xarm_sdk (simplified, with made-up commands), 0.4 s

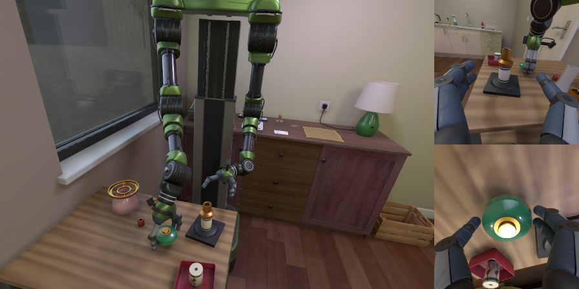R 638 -48 800, -1 0 -100, -93 38 1, 90, tips 0 -54 145, 12 53 146, -12 53 146. L 428 106 878, 98 -19 -2, -19 -98 2, 105, tips 0 61 146, 12 -61 147, -12 -60 147. Base. Camera 1175 179 1420, -91 -11 -41, -14 99 6
right.set_servo_cartesian([637.9, -48.2, 800.4, 179.5, -0.1, -112.3])
right.set_gripper_position(609)
right.move_thumb(0.0, -54.4, 145.3)
right.move_index(11.5, 52.6, 146.3)
right.move_middle(-11.5, 53.4, 146.4)
left.set_servo_cartesian([428.3, 105.9, 877.9, 140.0, -88.5, 29.2])
left.set_gripper_position(706)
left.move_thumb(0.0, 61.5, 145.9)
left.move_index(11.5, -60.5, 146.9)
left.move_middle(-11.5, -60.4, 146.9)
base.move(0.0, 0.0, 0.0)

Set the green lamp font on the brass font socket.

right.set_servo_cartesian([638.6, -48.3, 793.6, 179.6, 0.0, -112.3])
right.set_gripper_position(509)
right.move_thumb(0.0, -46.6, 145.3)
right.move_index(11.5, 43.4, 146.3)
right.move_middle(-11.5, 45.8, 146.4)
left.set_servo_cartesian([428.1, 105.8, 877.9, 139.5, -88.5, 29.8])
left.set_gripper_position(709)
left.move_thumb(0.0, 61.8, 145.8)
left.move_index(11.5, -60.9, 146.8)
left.move_middle(-11.5, -61.5, 147.3)
